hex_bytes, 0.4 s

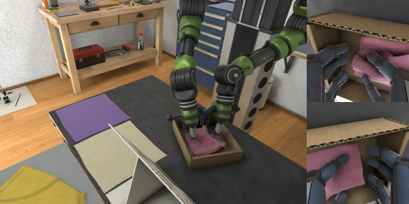R 150 590 642, 13 95 29, -21 -26 94, 33, tips 0 -25 145, 12 25 147, -12 25 147. L 223 589 658, -25 95 21, 20 26 -94, 33, tips 0 25 145, 12 -25 147, -12 -25 147. Base. Camera 617, 1 58 82, 100 -1 0

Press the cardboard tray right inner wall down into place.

83B7EE7EB800800800B9080080080080080080080080080082A80B7F5800800800B6C800800800800800800800800800800800800
